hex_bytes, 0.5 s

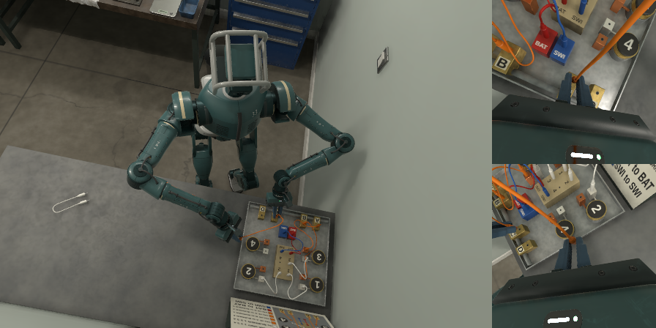R 124 1259 232, 50 82 -28, -49 0 -87, 11. L 308 1341 354, 5 83 -55, -100 0 -8, 11. Base. Camera 2203, 11 91 41, 99 -12 0

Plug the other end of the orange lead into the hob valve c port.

800800800800800800FFF7E97EE81E800800800FF7800800800
